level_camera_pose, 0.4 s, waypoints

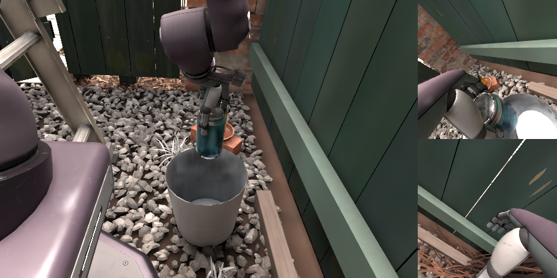R 188 241 -132, 0 100 0, 100 0 6, 114, tips 15 -24 137, 21 109 141, 4 109 141, -13 110 136, -28 111 118. L 34 361 547, 0 100 0, -42 0 -91, 60, tips 16 -3 140, 21 -78 140, 4 -77 140, -12 -72 136, -28 -74 121. Camera 698, 5 60 80, 100 -8 0
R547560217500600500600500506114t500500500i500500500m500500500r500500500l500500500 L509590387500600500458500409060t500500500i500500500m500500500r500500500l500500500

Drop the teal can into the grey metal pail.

L508591380500600500458500409045t500495500i500505499m500503499
